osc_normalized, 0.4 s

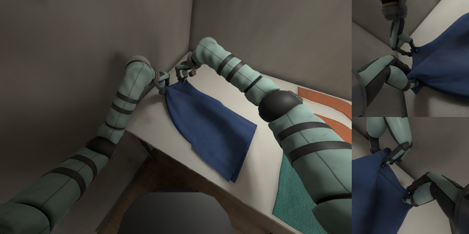R 690 -28 832, 0 0 -100, 65 76 0, 4, tips 13 27 105, 18 43 106, 3 43 107. L 626 48 837, 10 -5 -99, -87 48 -11, 5, tips 12 -25 104, 18 -43 106, 2 -42 106. Base. Head 0 42. Camera 214 0 1233, 54 0 -84, 0 -100 0

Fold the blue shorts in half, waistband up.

[-0.003, -0.005, 0.023, 0.000, 0.000, 0.000, 0.99, 0.000, 0.000, 0.000, 0.000, 0.000, 0.000, 0.000, 0.000, 0.000, -0.006, -0.006, 0.039, -0.002, 0.012, 0.000, 1.00, 0.000, 0.000, 0.000, 0.000, 0.000, 0.000, 0.000, 0.000, 0.000, 0.000, 0.000, 0.000, 0.000, 0.000]
